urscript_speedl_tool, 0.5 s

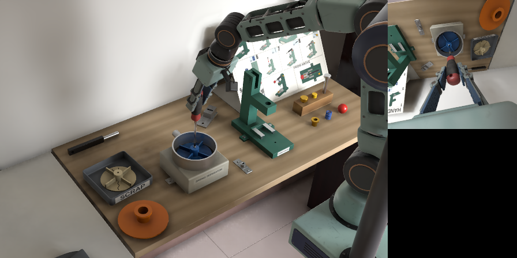R 41 903 1251, -25 93 28, -71 1 -70, 32. Base. Camera 1949, 2 63 78, 100 -3 0

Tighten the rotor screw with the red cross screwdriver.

speedl(in_tool([-0.005, 0.008, 0.002, 0.65, 0.01, 1.69]), a=5)
rq_move(255)
set_base([0.000, 0.000, 0.000])
